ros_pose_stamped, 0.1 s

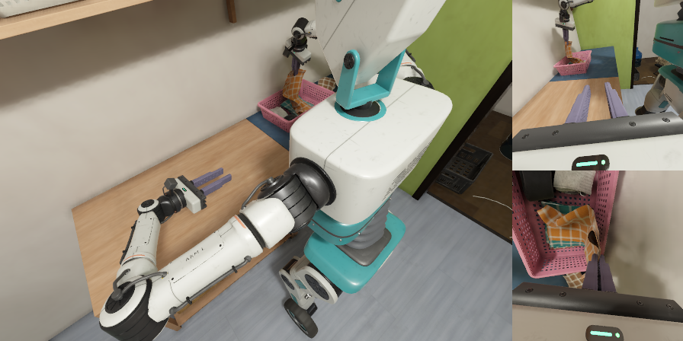R 662 -463 200, 33 -27 -91, 94 -5 35, 3. L 377 208 177, 7 -97 -24, -100 -7 0, 33. Base. Camera -118 419 773, 54 -38 -75, -66 -75 -9
right_pose: {position: {x: 0.6620, y: -0.4625, z: 0.1997}, orientation: {x: 0.723, y: 0.656, z: 0.031, w: 0.214}}
right_gripper: {position: 0.0026}
left_pose: {position: {x: 0.3768, y: 0.2076, z: 0.1774}, orientation: {x: 0.576, y: -0.537, z: 0.452, w: 0.419}}
left_gripper: {position: 0.0330}
base: {forward: 0.0000, left: 0.0000, turn_left: 0.000}

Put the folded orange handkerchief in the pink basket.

right_pose: {position: {x: 0.6767, y: -0.4645, z: 0.1786}, orientation: {x: 0.717, y: 0.658, z: 0.048, w: 0.225}}
right_gripper: {position: 0.0056}
left_pose: {position: {x: 0.3767, y: 0.2075, z: 0.1775}, orientation: {x: 0.576, y: -0.538, z: 0.452, w: 0.418}}
